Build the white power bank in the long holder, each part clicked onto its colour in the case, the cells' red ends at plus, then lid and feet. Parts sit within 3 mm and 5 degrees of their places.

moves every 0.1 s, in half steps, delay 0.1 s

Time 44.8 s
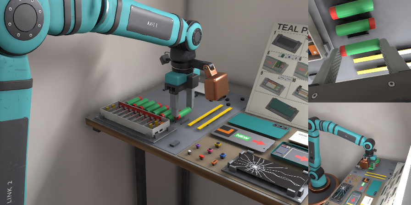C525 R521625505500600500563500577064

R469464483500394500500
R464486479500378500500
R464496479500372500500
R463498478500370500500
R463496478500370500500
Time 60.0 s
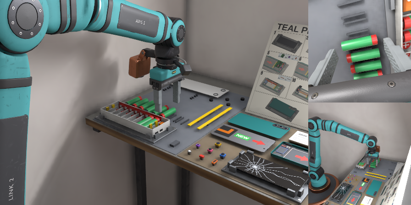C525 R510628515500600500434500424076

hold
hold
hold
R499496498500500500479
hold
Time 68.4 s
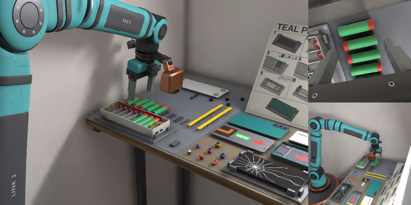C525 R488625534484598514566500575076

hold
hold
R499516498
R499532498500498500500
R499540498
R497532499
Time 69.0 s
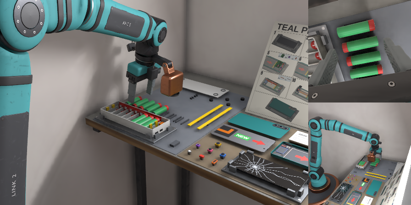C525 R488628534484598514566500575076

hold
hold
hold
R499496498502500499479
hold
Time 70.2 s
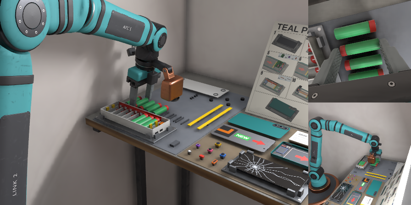C525 R488630534484598514565500576064

R507408473505458492500
R514430457508428486500
R518460440510400482500
R520484432511382479500
R519496430511372479500
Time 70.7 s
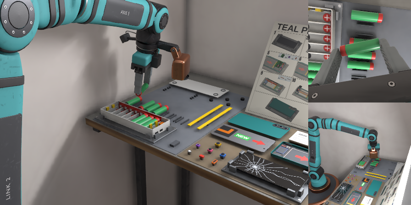C525 R491616525487598512520491598064

R516496432509370480500
R513496436508370479500
R505498441508370481500
R500498446506368483500
R492498451504368484500
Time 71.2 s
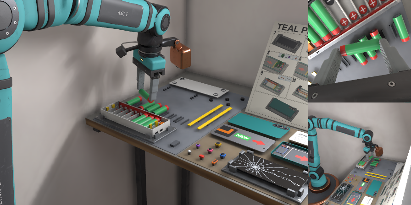C525 R494616513491599508434489574064

R488498456502368485500
R480496463503368486500
R476496468502368487500
R469496472501368490500
R467496476499370491500
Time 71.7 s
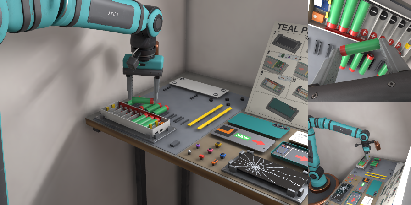C525 R491616506496600504400496500064

R466504478498376492500
R468512482496388493500
R474526488497416495500
R483534491496448498500
R491530496499476498500
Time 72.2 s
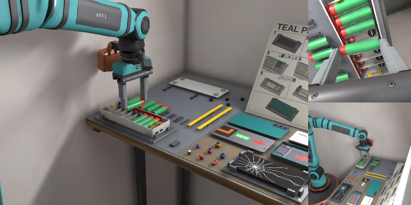C525 R485619502500600501429500430064

R497516499500490500500
R497504499
hold
hold
R499508498
R499518498
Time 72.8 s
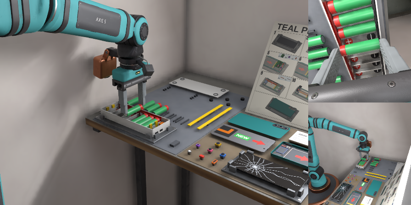C525 R484622502500600500434500425064

R499520498
R499516498
hold
R499502498500498500510
R499500498500498500506
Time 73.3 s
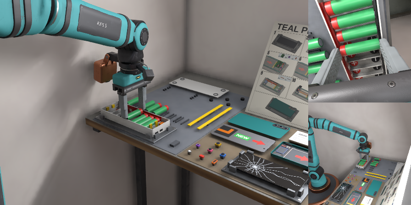C525 R485626502500600500434500425072

hold
hold
hold
hold
hold
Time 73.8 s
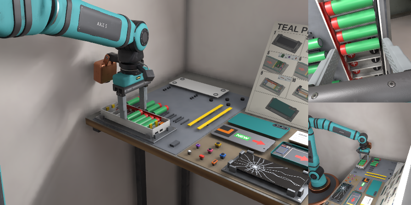C525 R485626502500600500435500424070

hold
hold
R497490499
R497484499
hold
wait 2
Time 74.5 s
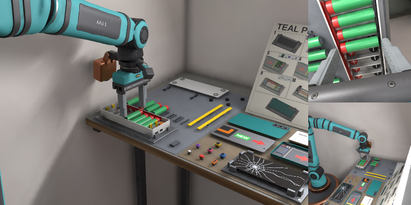C525 R484625502500600500435500424070

R499498498500500500460
R499498498500500500460
R499498498500500500460
R499496498500500500467
hold
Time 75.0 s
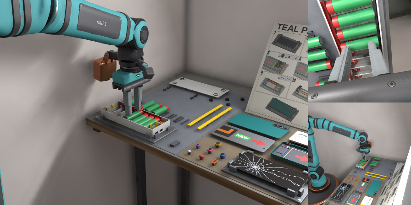C525 R484625502500600500435500424014

hold
R499500498
R499506498
R499514498
R499518498
R499518498
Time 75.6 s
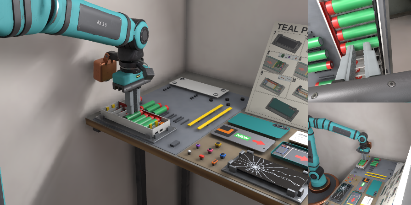C525 R484625502500600500435500424014

R499516498
R497518499
hold
hold
hold
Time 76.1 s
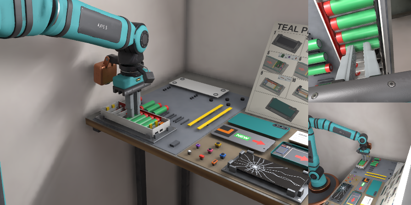C525 R485628502500600500435500424014

R497488499
R500470504501500502500
R507462524507502508500
R516464546513502513540
R528480579521500523540
R537492601526500529540
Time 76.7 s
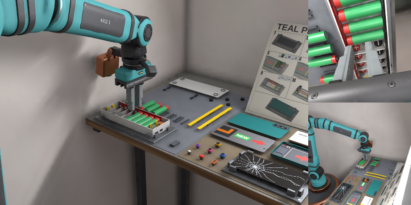C525 R486623509494600505434500425041

R541498611528500532535
R538500603527502530500
R528508579521500523500
R518514550515500514500
R507514524
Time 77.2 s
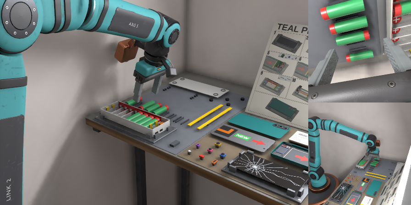C525 R493623527476595520434500425076

hold
hold
hold
R498516497500500500500
R496532498
R496540498
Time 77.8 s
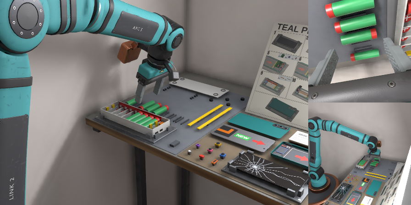C525 R494625529475594523434500425076

R497534499
hold
hold
R499498498
R499496498500500500479
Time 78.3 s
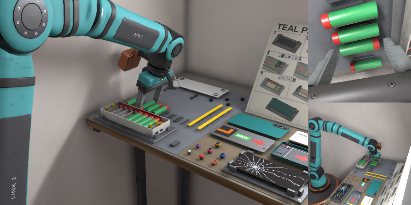C525 R494632529474594523434500425076

hold
hold
hold
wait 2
R496470498
R498442497500502500500
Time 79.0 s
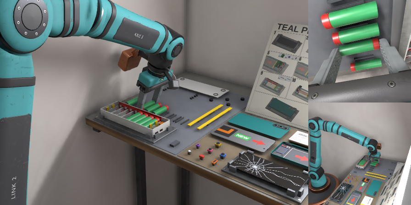C525 R494632529474594523434500425064

R500414488494518501500
R503408477487540505500
R506430464476570510500
R508460451469596514500
R508486444464616514500
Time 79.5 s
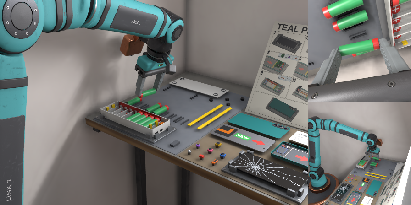C525 R494618526476595521422494437064

R507494442465624512500
R501496443466628509500
R497498448467628508500
R491496454469630507500
R485498460471630506500
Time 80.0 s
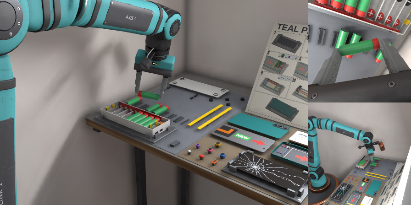C525 R496617515483597515404480520064

R479496466473632505500
R473496470474632504500
R467498476478630502500
R461498481478628499500
R458496483482626497500
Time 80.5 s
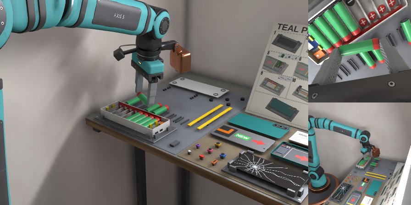C525 R492617509490599509460488591064

R453496488484626496500
R453502491485622495500
R454508493488614496500
R463522496491588496500
R475532497495558496500
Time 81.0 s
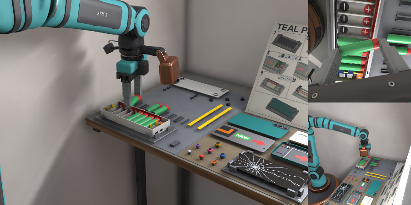C525 R483617506498600502543499590064

R487530498496530498500
hold
hold
hold
R499498498
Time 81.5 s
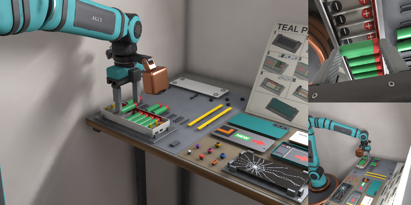C525 R480622506500600500565500576064

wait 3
R499498498
hold
hold
R498508497
R498518497
R498522497
R499518498
hold
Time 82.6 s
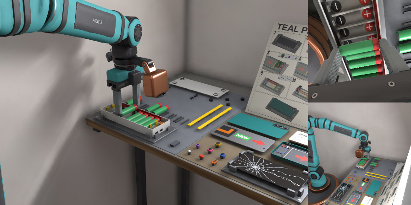C525 R480625506500600500565500576064

R499502498502500499510
R499500498502500499506
R499498498
hold
hold
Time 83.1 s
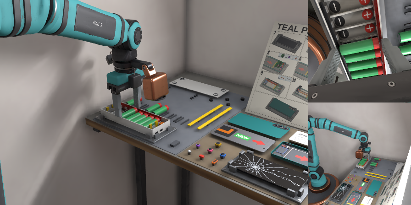C525 R480626506500600500565499576070

hold
R499490498
R499484498
hold
hold
hold
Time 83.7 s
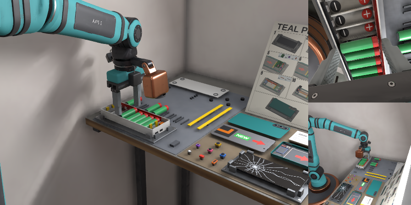C525 R480625506501600500565499576070

R499498498500500500460
R499498498500500500460
R499498498500500500460
R497498499500500500476
hold
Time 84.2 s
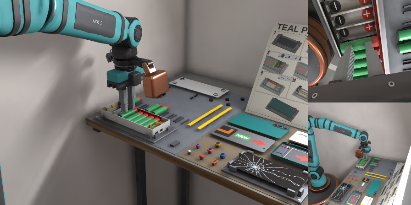C525 R480625506500600500565500576014

hold
R499500498
R499506498
R499514498
R499518498
R499518498
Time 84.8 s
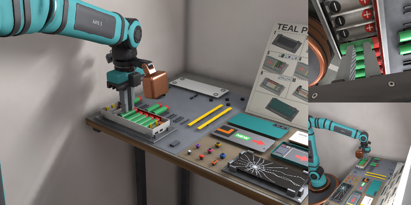C525 R480626506500600500565500576014

R499516498
R499518498
hold
hold
hold
R500490500
